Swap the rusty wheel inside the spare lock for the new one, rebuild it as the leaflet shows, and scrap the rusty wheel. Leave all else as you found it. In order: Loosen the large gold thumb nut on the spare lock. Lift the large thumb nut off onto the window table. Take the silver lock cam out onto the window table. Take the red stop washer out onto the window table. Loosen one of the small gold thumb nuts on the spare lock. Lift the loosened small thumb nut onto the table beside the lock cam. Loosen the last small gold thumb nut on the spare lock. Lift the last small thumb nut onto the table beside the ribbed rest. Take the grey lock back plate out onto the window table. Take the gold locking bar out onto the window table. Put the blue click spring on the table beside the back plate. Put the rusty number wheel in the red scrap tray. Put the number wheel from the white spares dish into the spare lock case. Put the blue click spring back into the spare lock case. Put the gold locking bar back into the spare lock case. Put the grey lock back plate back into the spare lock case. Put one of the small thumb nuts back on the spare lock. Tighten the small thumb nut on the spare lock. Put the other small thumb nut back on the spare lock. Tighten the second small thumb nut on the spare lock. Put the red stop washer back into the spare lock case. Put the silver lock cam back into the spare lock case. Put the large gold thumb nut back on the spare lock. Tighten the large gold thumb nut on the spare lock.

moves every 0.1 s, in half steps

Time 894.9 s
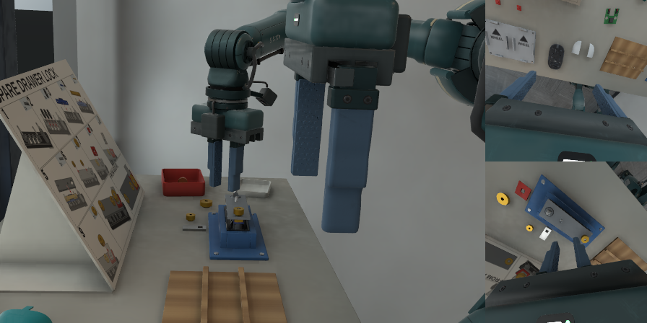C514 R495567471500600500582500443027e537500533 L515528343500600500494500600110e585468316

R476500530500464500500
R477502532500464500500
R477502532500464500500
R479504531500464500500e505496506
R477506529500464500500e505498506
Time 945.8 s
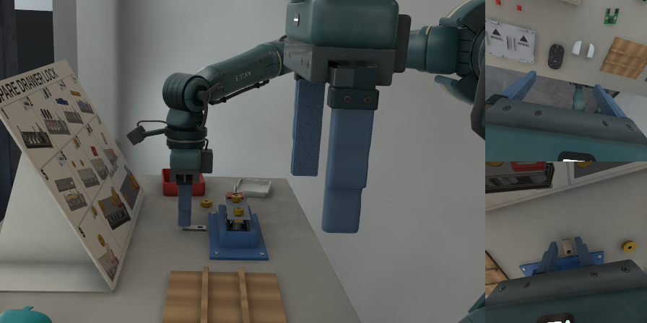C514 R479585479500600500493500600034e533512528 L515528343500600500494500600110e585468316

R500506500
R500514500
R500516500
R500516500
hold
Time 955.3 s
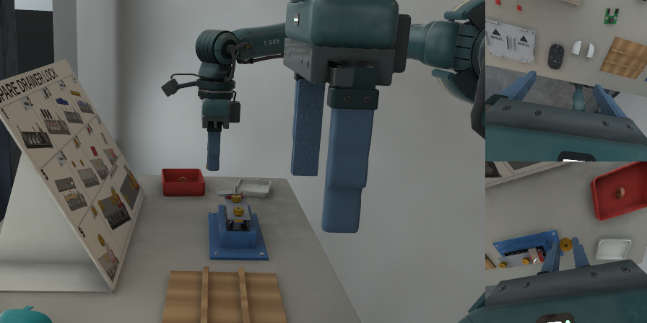C514 R490566503499600500491500600024e550505549 L515528343500600500494500600110e585468316

R540464429502490499500e487480487
R538480430499490498500e484486484
R534488438497490500500e489488486
R527494452499492498500e490496488 Le501502502
R519500466500492500500e490502490
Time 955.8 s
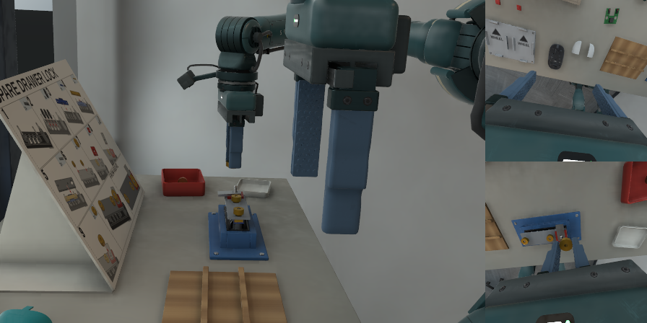C514 R499561487500600500482500598024e547501546 L515528343500600500494500600110e585468316

R512508480500490500500e493504495
R505512491500490500500e496500495
R500508497500492500500e500502500
Re501502502
hold
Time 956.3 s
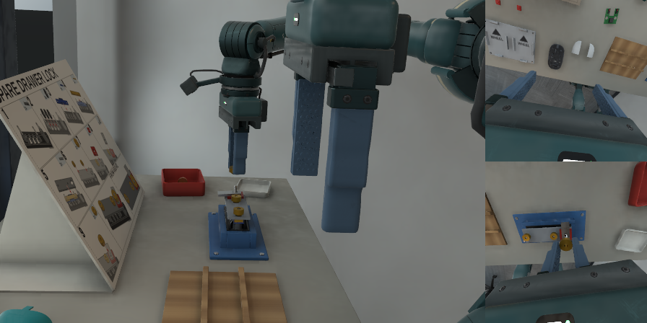C514 R500563485500600500476500597024e545502545 L515528343500600500494500600110e585467316

hold
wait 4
R500506500500500500490
R500514497
R500522497
R500524500
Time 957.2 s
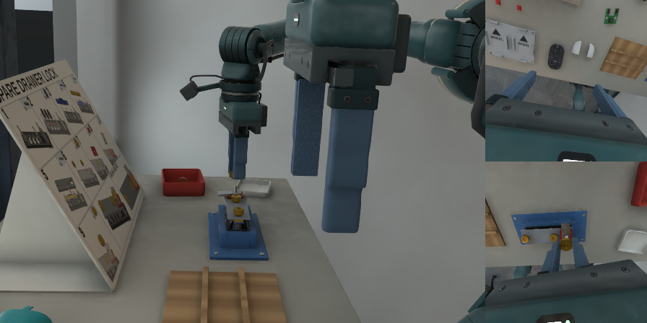C514 R500566485500600500476500597024e545503544 L515528343500600500494500600110e585467316

R498520501
R500516500
R500514500
R500512500500508500500
R500508500500546500500
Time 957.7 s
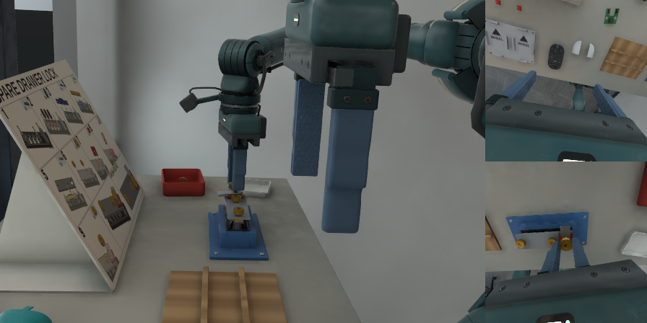C514 R500571485500600500478500598024e545505544 L515528343500600500494500600110e585467316

R500502500500586500500
R500502500500606500500
R500502500500608500500e500498500
R500502500502608499500
R499502498502610499500
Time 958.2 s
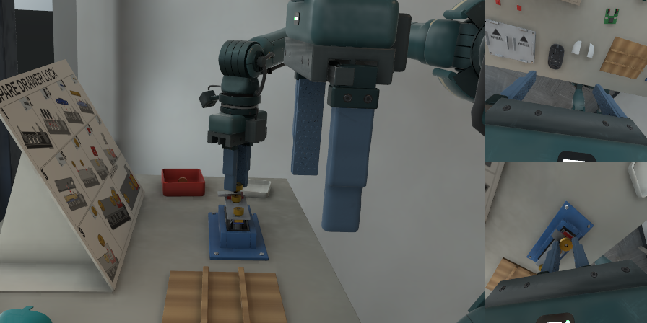C514 R500571485500600500557500582024e545505544 L515528343500600500494500600110e585467316

R499502498500610500500e500498500
R500502500500608500500
R500502500499608498500
R500502500500608497500
R500502500502610499500e499498498
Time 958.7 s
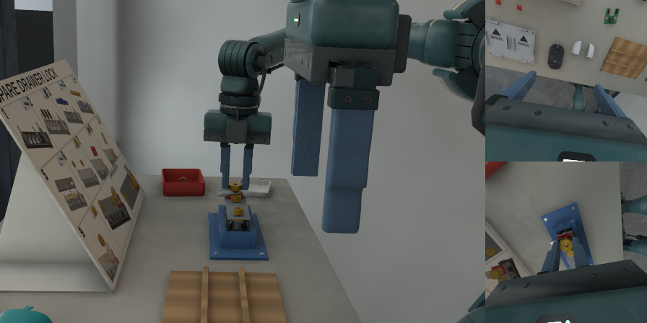C514 R500571485500600500600500494024e545505544 L515528343500600500494500600110e585467316

R500502500500610500500
R500502500500608500500
R500502500500608497500e500498500
R498502501499610498500
R500502500499610498500
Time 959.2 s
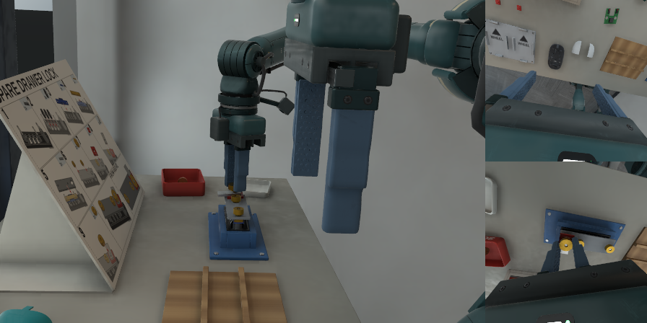C514 R500571485500600500547500411024e545505544 L515528343500600500494500600110e585467316

R500502500499610498500e501498502
R500502500499608498500
R498502501500608500500
R498502501500608500500e501500502
R498502501500610500500
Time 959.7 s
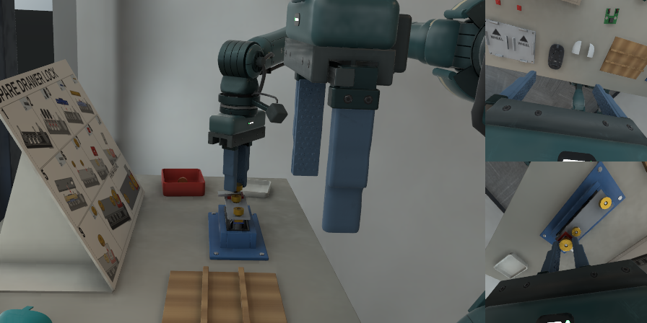C514 R500571485500600500440500420024e545504544 L515528343500600500494500600110e585467316

R498502501500610500500
R500502500500610500500e501498502
R500502500502608499500
R500502500500608497500
R500502500499602498500e502496499
